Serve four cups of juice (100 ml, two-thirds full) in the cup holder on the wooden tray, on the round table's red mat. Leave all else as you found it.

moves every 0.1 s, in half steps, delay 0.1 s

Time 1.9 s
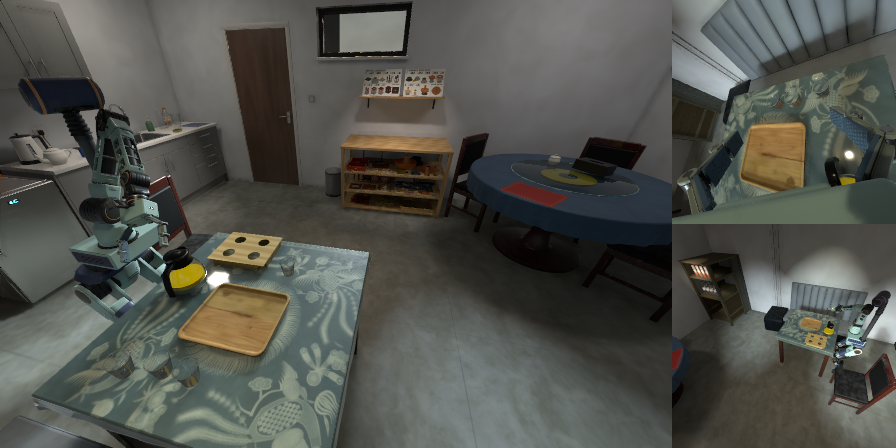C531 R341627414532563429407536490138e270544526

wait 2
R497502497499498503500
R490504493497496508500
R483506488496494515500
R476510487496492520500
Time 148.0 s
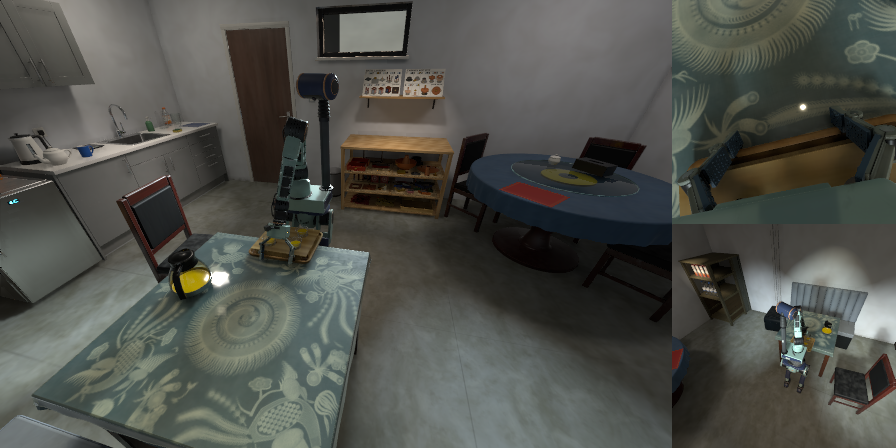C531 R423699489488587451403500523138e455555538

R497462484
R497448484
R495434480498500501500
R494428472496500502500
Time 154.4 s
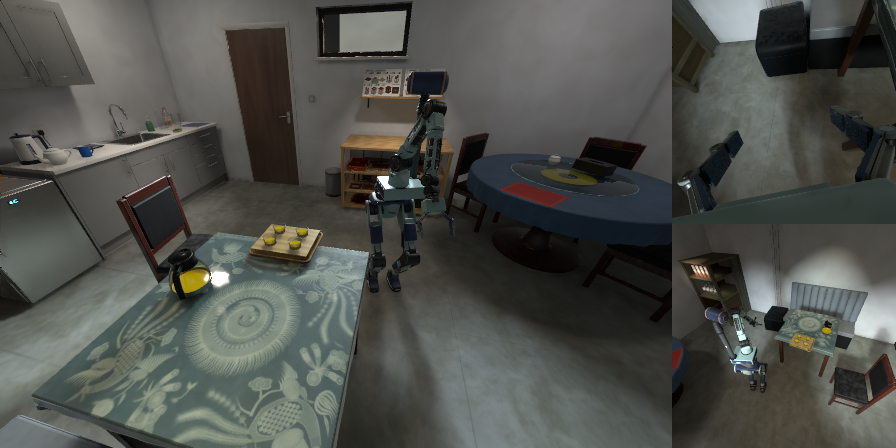C531 R618669495506575434400500490138e621544591

B493522507
B494521507
B494519506
B495517505
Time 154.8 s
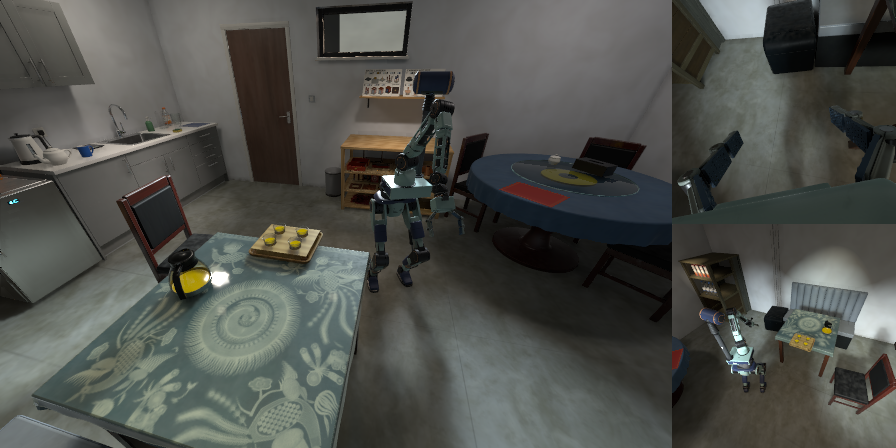C531 R631669500508575434401500488138e632544596

B496515505
B497513504
B497512504
B497510503
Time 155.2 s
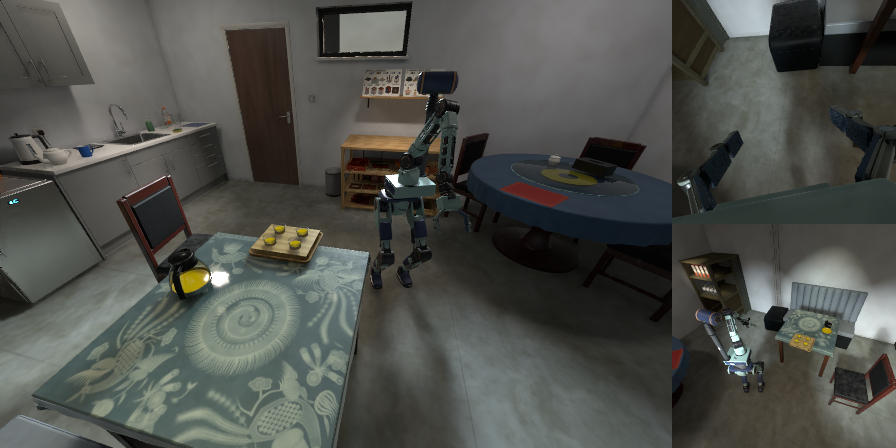C531 R640669503509575434401500487138e639544599

B498507502
B498505501
hold
hold
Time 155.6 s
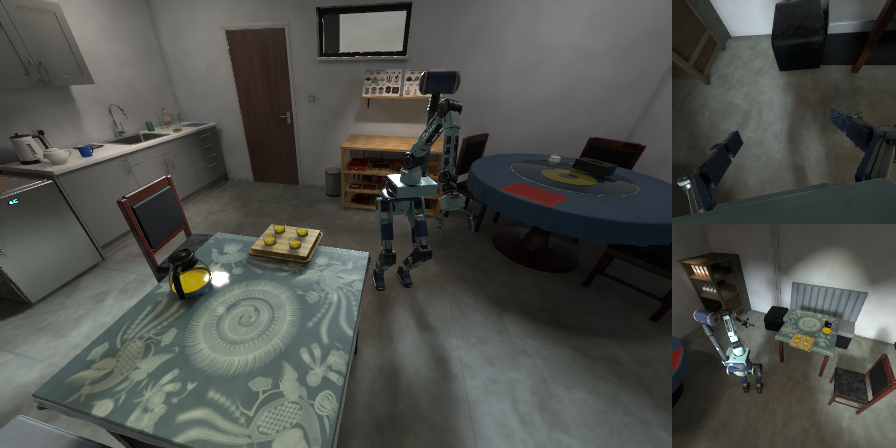C531 R644669504509575434401500486138e643544601

hold
hold
hold
hold
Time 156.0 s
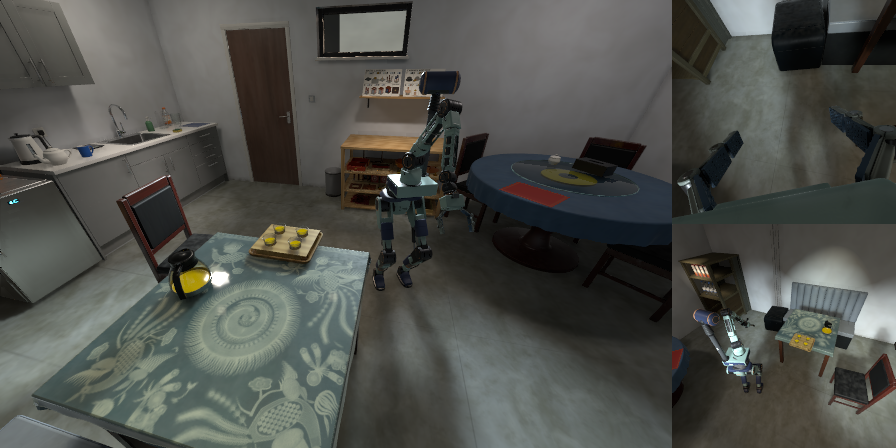C531 R644669505509575434401500486138e643544601

R500506500e500506500
R500518500e500518500
R500530500e500530500
R500538500e500538500
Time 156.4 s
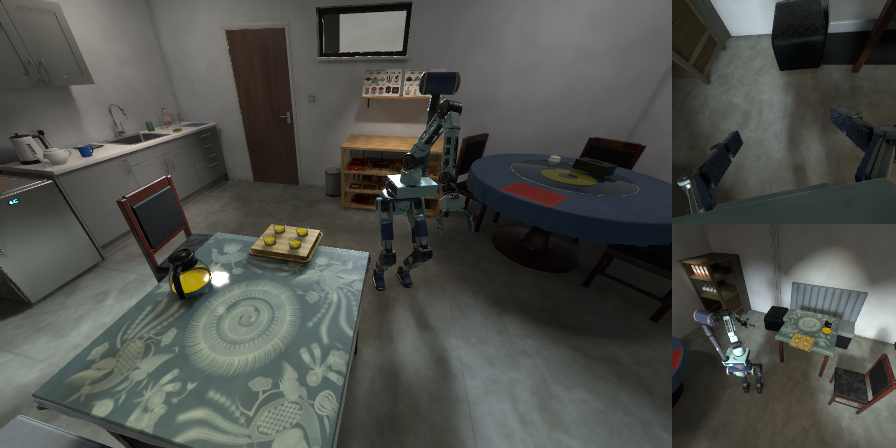C531 R644670505509575434401500486138e643546601

R500546500e505544496
R500550500e506546495
R500548500e505546496
R500542500e500542500
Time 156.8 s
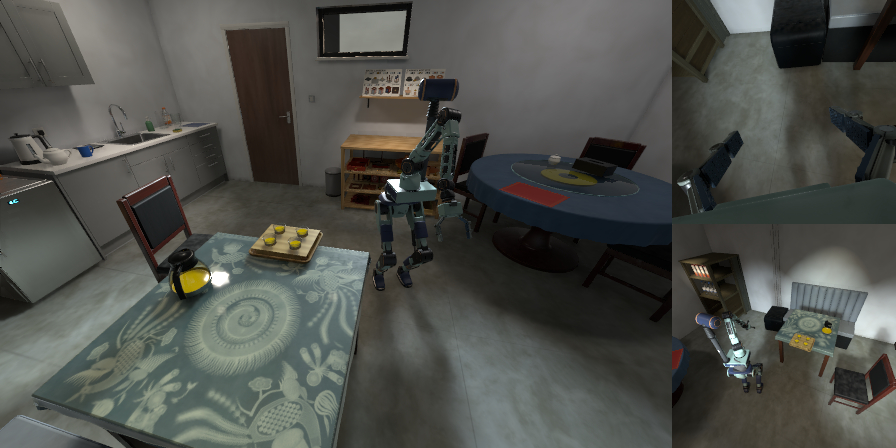C531 R644682505509575434401500486138e644558600

R500540500e498542501
R500540500e498540501
R500542500e500542500
R500542500e500542500
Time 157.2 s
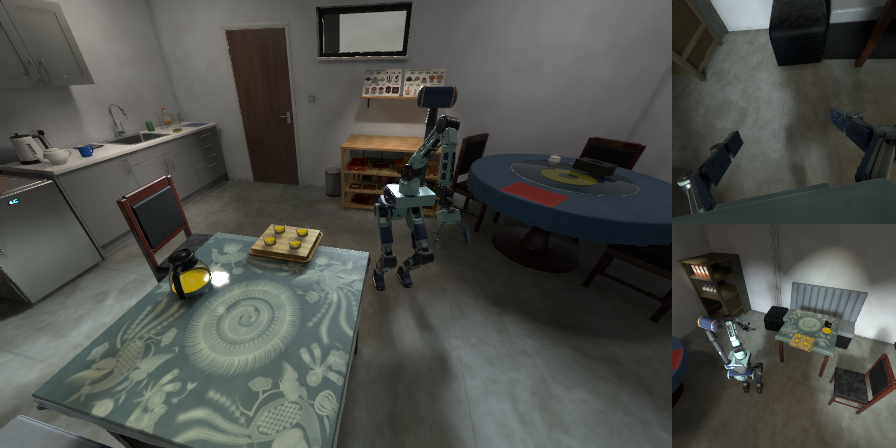C531 R644690505509575434401500486138e644565600

R500542500e500542500
R500542500e500542500
R500540500e500540500
R500540500e500540500
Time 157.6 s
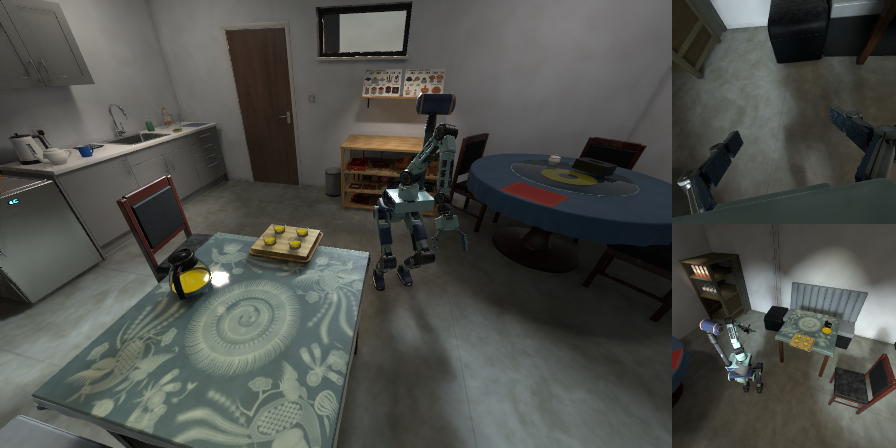C531 R644699505509575434401500486138e644574600

R500540500e500540500
R500538500e499538503
R500538500e499538503
R500540500e498540501
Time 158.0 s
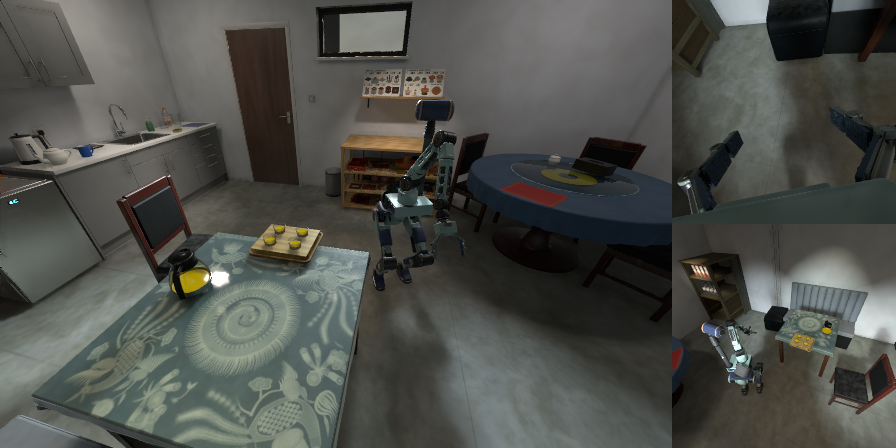C531 R644708505509575434401500486138e644583600

R500536500e495538504
R500526500e492532510
R500516500e494520507
hold
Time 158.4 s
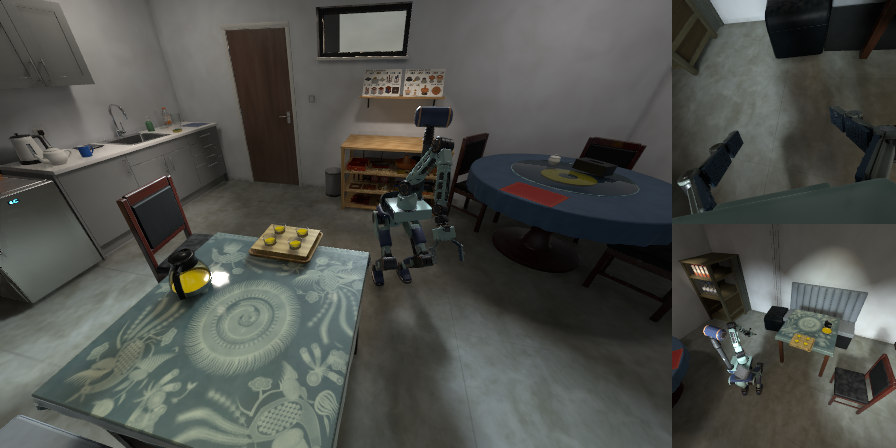C531 R644715505509575434401500486138e643591601

hold
R474492492498506496500
R448482482494512492500
R422472474492516486500
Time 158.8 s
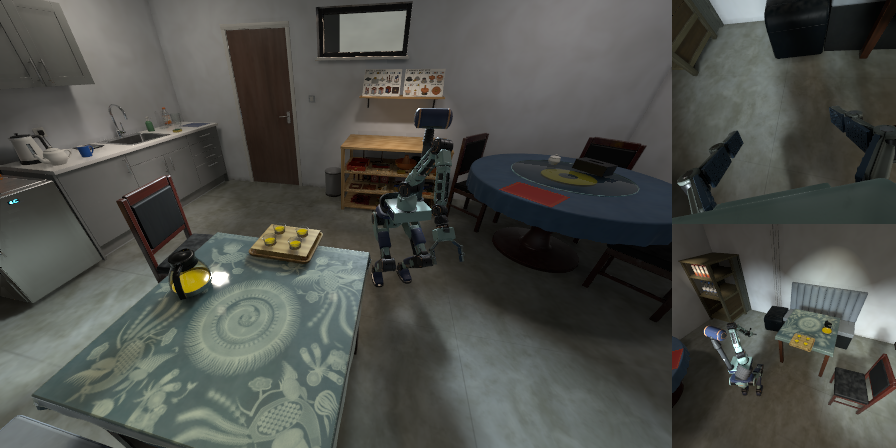C531 R642715504509574434401501488138e642592601

R407464470490520483494
R392458470489524481500
R385458474488524479488
R380458478486522480500
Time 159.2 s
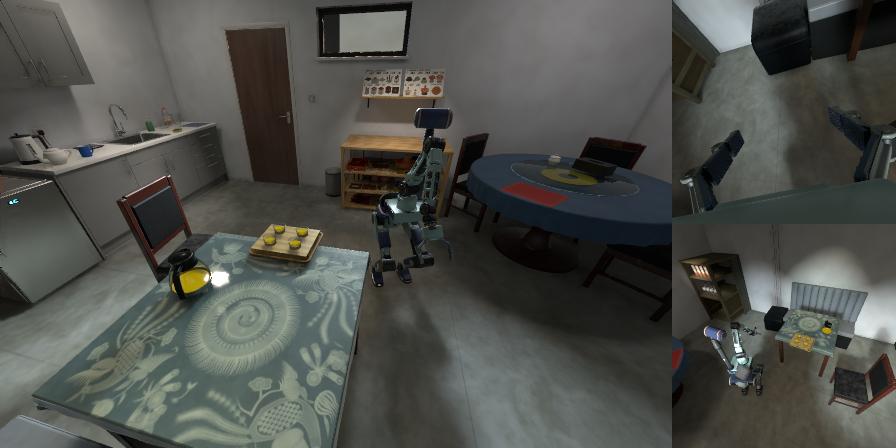C531 R622708498507568427401513502132e630590600

R375458482486524480493
R380458489488522479500
R377456495486522480492
R377458501486522480500
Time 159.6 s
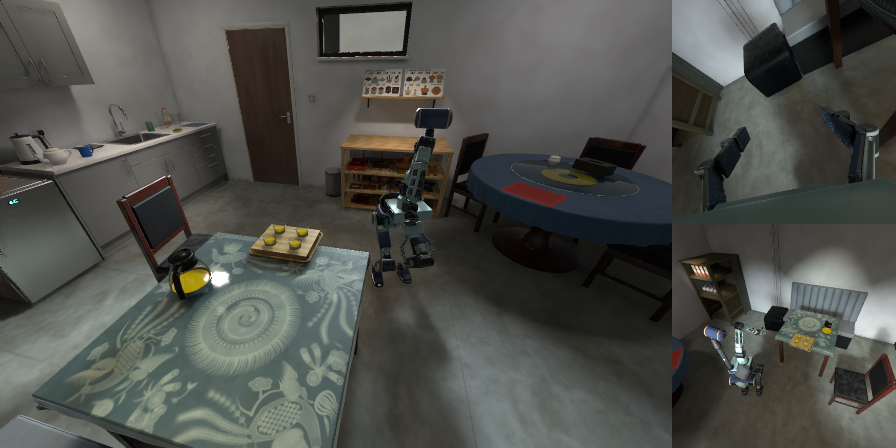C531 R596698494505560420406529517119e618589600

R376458504486522480492
R377460510486520480500
R376460517486520478492
R379464525486518478500
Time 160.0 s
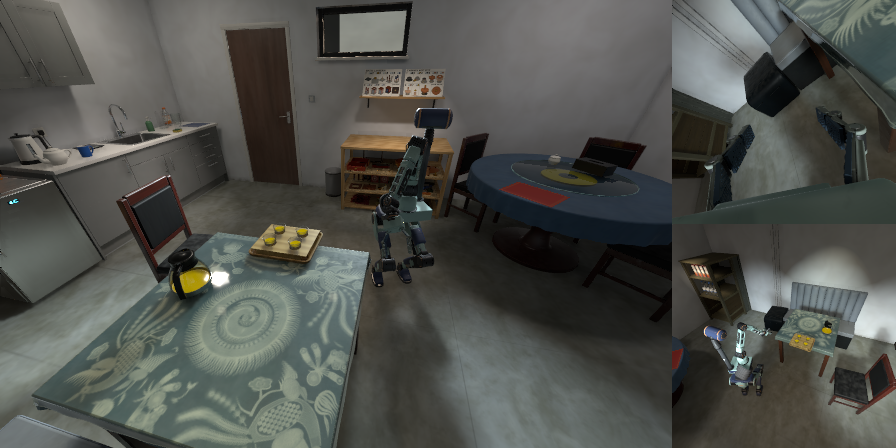C531 R569689495501552414415546527106e608589601

R381468528486518480493
R381470533486518480500
R381474539486516480493
R378476547484516479500
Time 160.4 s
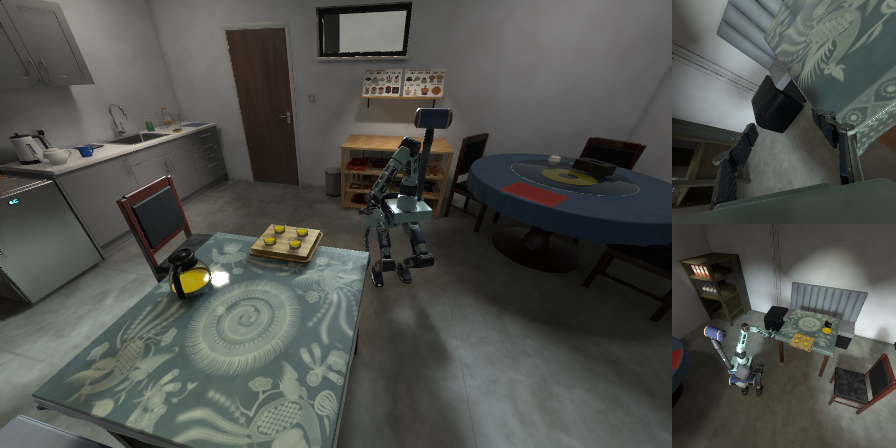C531 R542682501497543410428562532094e598592600

R382480550484516479497
R384482555484516479500
R389482560484514479500
R391480565485514481500
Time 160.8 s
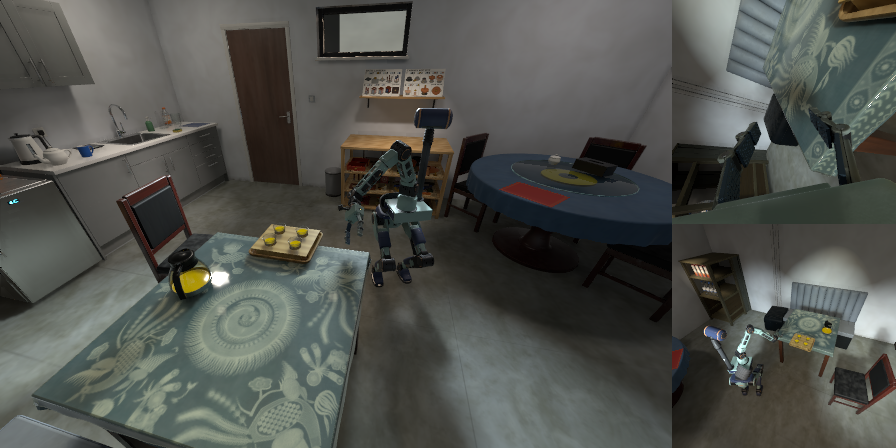C531 R516677512492533406444576532085e585597599

R394480571485514481500
R396480576484514479500
R400482579484512479500
R402486584484512479500
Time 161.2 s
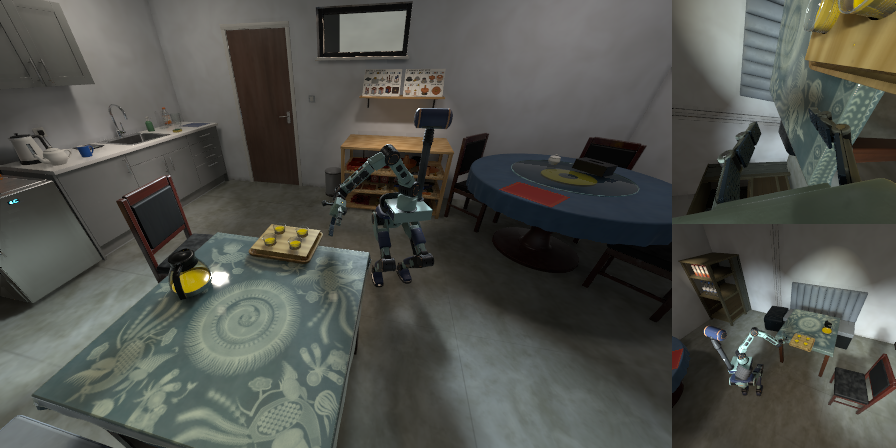C531 R493672527488524404460588527085e571603602

R406490587485512481500
R411496589483510482500
R415506594483510482500
R422522593483508482500
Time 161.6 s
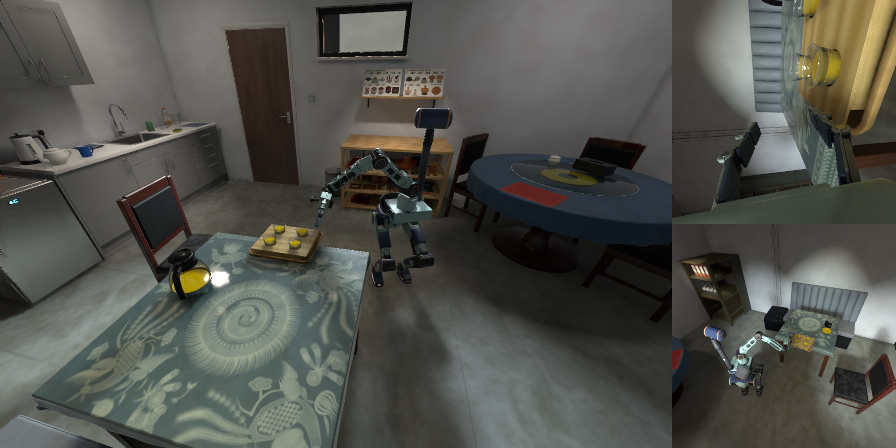C531 R472670546483515403476595519085e557612610

R429536590484508483500
R435558589486508484500
R443570583487506486500
R450574569488506488500
